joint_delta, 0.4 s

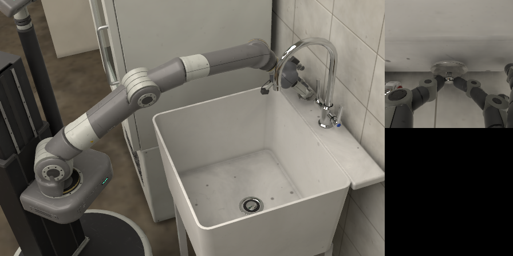R joints -36 49 21 48 -36 48 -89, 703 634 903, 50 48 -72, -67 74 3, 14, tips 0 -19 175, 30 100 174, 0 18 177, -30 100 174. Torso joints 492. Camera 1092 -854 2045, -38 65 -65, 89 45 -7

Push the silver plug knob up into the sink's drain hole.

R534346480748517393619486t500519492i500496502m500471487r500496502
